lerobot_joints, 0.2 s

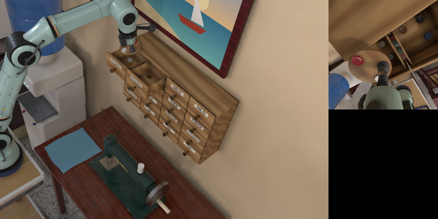R joints 8 21 -5 57 4 88 9, 823 -230 692, 25 -1 -97, -34 -94 -8, 0. Camera 100 -1039 1567, 52 42 -74, 73 -67 13
{"j1.pos": 7.9, "j2.pos": 21.0, "j3.pos": -4.7, "j4.pos": 56.9, "j5.pos": 4.1, "j6.pos": 87.8, "j7.pos": 8.6, "grip.pos": 0}

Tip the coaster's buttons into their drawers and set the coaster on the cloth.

{"j1.pos": 7.8, "j2.pos": 22.2, "j3.pos": -4.6, "j4.pos": 56.5, "j5.pos": 4.3, "j6.pos": 86.6, "j7.pos": 8.9, "grip.pos": 0}
